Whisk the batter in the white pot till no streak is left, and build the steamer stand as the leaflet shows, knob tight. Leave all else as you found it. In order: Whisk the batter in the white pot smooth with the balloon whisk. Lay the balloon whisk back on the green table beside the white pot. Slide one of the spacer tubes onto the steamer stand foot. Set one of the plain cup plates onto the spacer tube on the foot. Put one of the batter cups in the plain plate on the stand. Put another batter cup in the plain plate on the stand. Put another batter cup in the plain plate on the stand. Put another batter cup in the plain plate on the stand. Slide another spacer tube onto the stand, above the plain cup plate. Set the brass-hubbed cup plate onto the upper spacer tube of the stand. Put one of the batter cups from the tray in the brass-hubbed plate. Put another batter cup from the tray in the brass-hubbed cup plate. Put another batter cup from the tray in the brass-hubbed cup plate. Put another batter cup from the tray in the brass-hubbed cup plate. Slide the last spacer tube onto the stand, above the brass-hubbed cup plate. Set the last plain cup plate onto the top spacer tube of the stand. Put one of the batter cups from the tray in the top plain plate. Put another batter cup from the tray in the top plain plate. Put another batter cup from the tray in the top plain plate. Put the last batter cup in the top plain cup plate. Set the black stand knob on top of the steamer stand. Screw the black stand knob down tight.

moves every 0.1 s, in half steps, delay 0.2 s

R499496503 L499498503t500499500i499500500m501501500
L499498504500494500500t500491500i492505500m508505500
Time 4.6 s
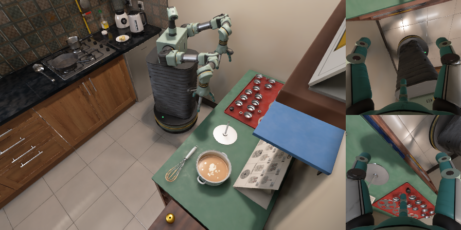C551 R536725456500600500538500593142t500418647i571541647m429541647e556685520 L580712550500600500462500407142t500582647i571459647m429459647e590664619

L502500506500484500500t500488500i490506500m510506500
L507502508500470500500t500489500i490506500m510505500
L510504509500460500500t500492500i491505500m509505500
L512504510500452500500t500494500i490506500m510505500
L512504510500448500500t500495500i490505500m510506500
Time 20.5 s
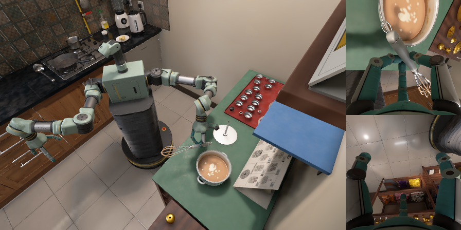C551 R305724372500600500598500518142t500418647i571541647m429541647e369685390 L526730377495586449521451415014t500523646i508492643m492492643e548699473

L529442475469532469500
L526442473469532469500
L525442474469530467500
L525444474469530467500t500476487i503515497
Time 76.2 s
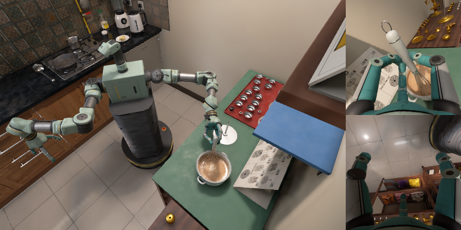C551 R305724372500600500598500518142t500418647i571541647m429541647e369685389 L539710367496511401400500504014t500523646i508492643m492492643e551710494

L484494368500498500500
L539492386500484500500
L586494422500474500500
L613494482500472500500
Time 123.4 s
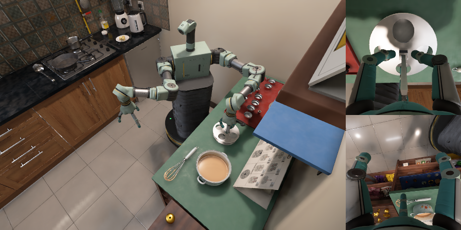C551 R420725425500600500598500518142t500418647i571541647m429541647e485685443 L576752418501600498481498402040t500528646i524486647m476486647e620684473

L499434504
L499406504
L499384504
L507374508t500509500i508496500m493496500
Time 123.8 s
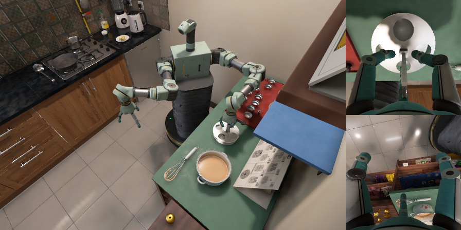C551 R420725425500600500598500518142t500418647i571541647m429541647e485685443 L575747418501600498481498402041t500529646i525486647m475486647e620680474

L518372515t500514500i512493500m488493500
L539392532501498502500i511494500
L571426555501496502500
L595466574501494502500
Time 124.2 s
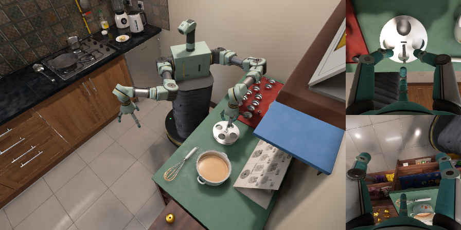C551 R420725425500600500598500518142t500418647i571541647m429541647e485685443 L577729419501600498481498402060t500539646i533481647m467481647e620669477

L610504586501492502500
L612532587503492501500
L610552586503492501500
L605566583503492501500
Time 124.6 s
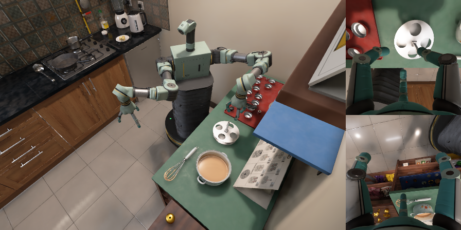C551 R420725425500600500598500518142t500418647i571541647m429541647e485685443 L590724429500600498484498401069t500543646i537479647m463479647e634667488

L602576580502492499500
L598582577502492499500
L596586576502492499500
L590584572502492499500
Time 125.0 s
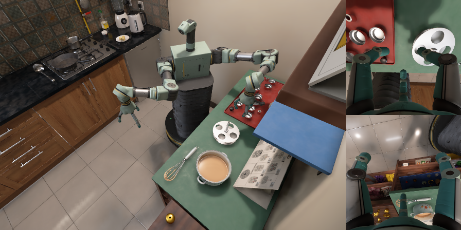C551 R420725425500600500598500518142t500418647i571541647m429541647e485685443 L605734441500600499488499401069t500543646i537479647m463479647e648675501

L579576565
L560558548500496500500
L537536531
hold
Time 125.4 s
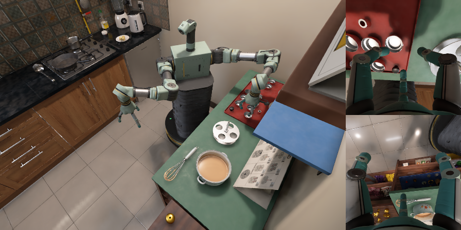C551 R421724425500600500598500518142t500418647i571541647m429541647e485685443 L619746451500600500492500400069t500543646i537479647m463479647e657682512

hold
hold
hold
hold
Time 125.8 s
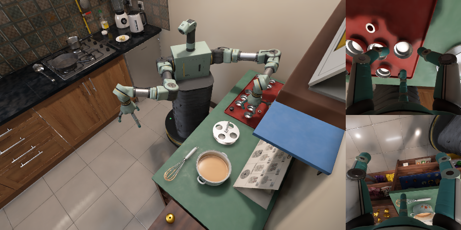C551 R421724425500600500598500518142t500418647i571541647m429541647e485685443 L622750453500600499492499400069t500543646i537479647m463479647e658684514

hold
hold
L496496501
hold
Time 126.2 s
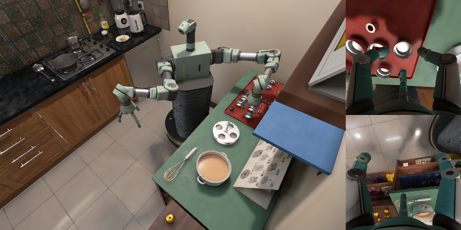C551 R421724425500600500598500518142t500418647i571541647m429541647e485685443 L622750454500600499492499400069t500543646i537479647m463479647e658684514

hold
hold
hold
L499526503
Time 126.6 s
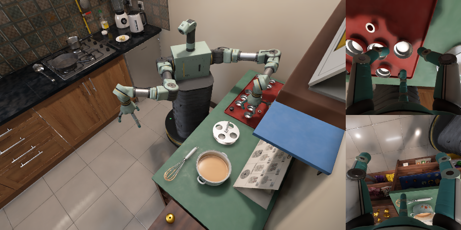C551 R421724425500600500598500518142t500418647i571541647m429541647e485685443 L622750453500600499492499400069t500543646i537479647m463479647e658684514

L501554502502498499500e497520486
L501570502
L500568500
L500546500500500500500
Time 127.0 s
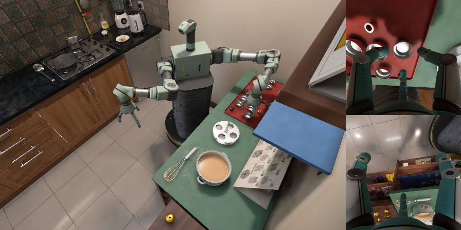C551 R421724425500600500598500518142t500418647i571541647m429541647e485685443 L622754454500600500492500400069t500543646i537479647m463479647e658686513

hold
hold
Lt500496500i496502500m504502500
Lt500495500m505503500
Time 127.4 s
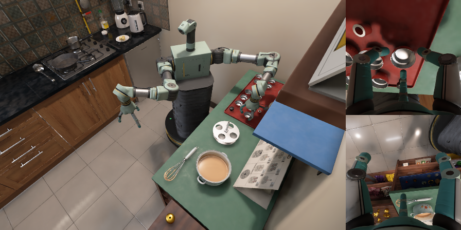C551 R421724425500600500598500518142t500418647i571541647m429541647e485685443 L622761453500600501493501400069t500543646i537479647m463479647e658689513

Li496502500
Lt500495500i496503500m505503500
Lt500495500i496503500
Lt500497500i496503499m505503499
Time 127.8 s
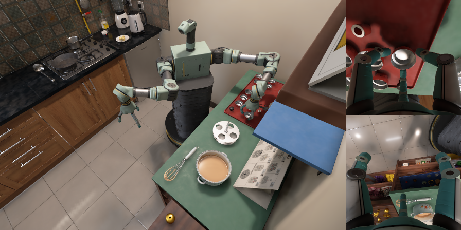C551 R421724425500600500598500518142t500418647i571541647m429541647e485685443 L622762453500600500493500400060t500538646i533481647m467481647e658689513

Lt500492498i489506497m511507496
Lt500489497i484509495m516509494
L499494503i486507496m513508495
L499476503t500491497i488506496m512506496
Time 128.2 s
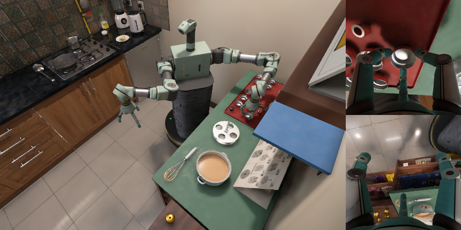C551 R421724425500600500598500518142t500418647i571541647m429541647e485685443 L622762453500600500493500400053t500535646i530483646m471483646e658689513

L496450501t500492498i490505497m511505497
L492420496t500493498m510505497
L482398492i491505497
L458390473500502500500m509505497
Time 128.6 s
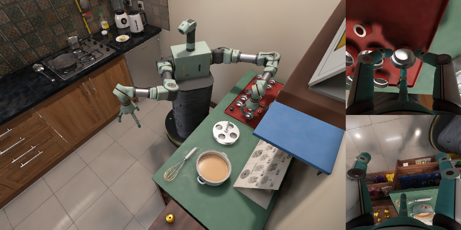C551 R421724425500600500598500518142t500418647i571541647m429541647e485685443 L622758453500600500493500400052t500534646i530483646m471483646e658686513

L430392455
L408400440
L392408431500504500500i490506497m510506497
L385412425
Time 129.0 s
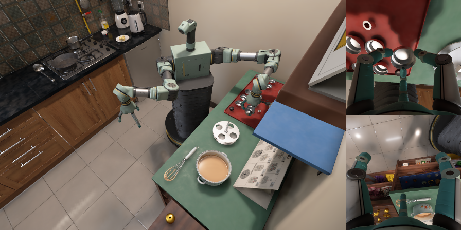C551 R421724425500600500598500518142t500418647i571541647m429541647e485685443 L617743449500600500492500400053t500535646i530483646m471483646e653678507

L381416424
L381416424500502500500
L384428427500502500500
L406472441
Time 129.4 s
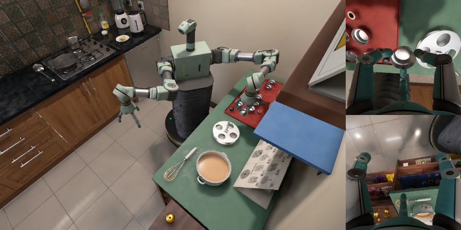C551 R421725425500600500598500518142t500418647i571541647m429541647e485685443 L600730438500600500491500400053t500535646i531483646m471483646e640670493

L431528457
L461580476498502501500
L481608490
L493610498
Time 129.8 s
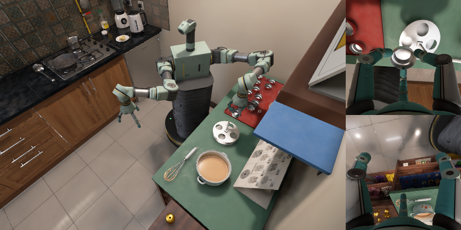C551 R420725425500600500598500518142t500418647i571541647m429541647e485685443 L586727429500600501490501401053t500535646i531483646m471483646e629669483

L499598503
L499566504
L499536504500500500500
L501514502
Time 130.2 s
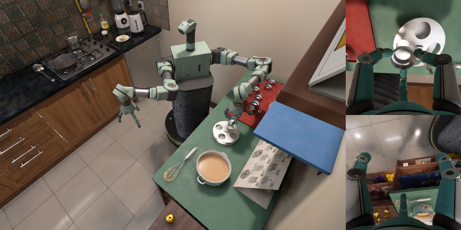C551 R420725425500600500598500518142t500418647i571541647m429541647e485685443 L585743428500600500489500401053t500535646i531483646m471483646e631679481

hold
L501500502
hold
hold
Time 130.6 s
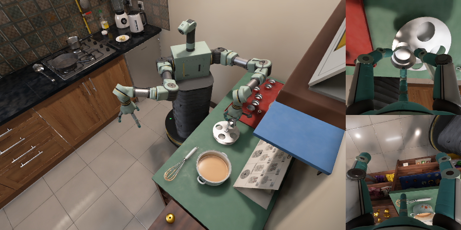C551 R420725425500600500598500518142t500418647i571541647m429541647e485685443 L585746428500600500489500401053t500535646i531483646m471483646e631680481

hold
L499504504
L498512505
L498524507
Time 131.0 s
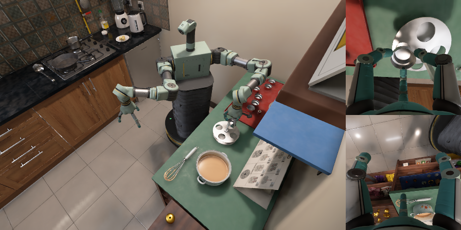C551 R420725425500600500598500518142t500418647i571541647m429541647e485685443 L585746428500600500489500401053t500535646i531483646m471483646e631680481

L498530505
L499534504
L499534503
L501532502
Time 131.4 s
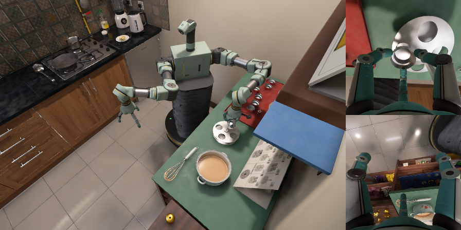C551 R420725425500600500598500518142t500418647i571541647m429541647e485685443 L584750428500600500489500401053t500535646i531483646m471483646e631683480

L501526502
hold
hold
hold
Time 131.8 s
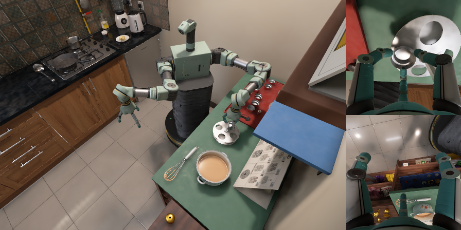C551 R420725425500600500598500518142t500418647i571541647m429541647e485685443 L584755428500600500489500401053t500535646i531483646m471483646e631685480

hold
hold
Lt500496499i495503499m505503499
Lt500501500i499500500m501500500
